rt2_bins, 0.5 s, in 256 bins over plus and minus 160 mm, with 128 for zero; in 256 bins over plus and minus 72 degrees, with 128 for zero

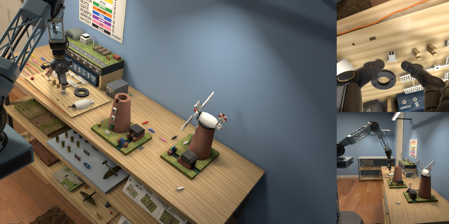R 692 419 86, 10 4 -99, 37 93 8, 35, tips 0 -30 175, 30 125 157, 0 28 178, -30 124 157. Base. Camera -250 -865 1106, 70 41 -58, 60 -78 18

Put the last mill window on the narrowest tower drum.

0 127 128 121 126 124 141 197 128 128 128 128 128 128 128 128 128 128 128 128 128 128 128
